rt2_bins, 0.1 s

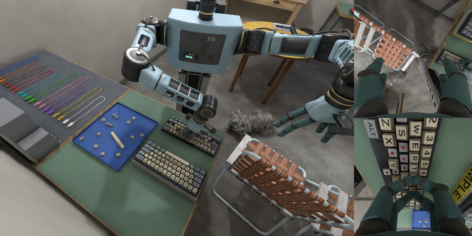R 383 2 46, -8 -23 -97, 94 -34 0, 0, tips 19 -5 131, 19 8 131, -19 7 131, -19 -4 131. L 496 341 298, 0 0 -100, 0 -100 0, 112, tips 19 66 131, 19 -66 131, -19 -66 131, -19 66 131. Base. Camera 834 -35 688, -64 -4 -77, -13 99 6

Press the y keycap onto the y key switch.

0 128 128 132 128 128 128 255 128 128 128 128 128 128 128 128 128 128 128 127 128 128 128 128 128 128 0 128 128 128 128 128 128 128 128 128 128 128 128 128 128 128
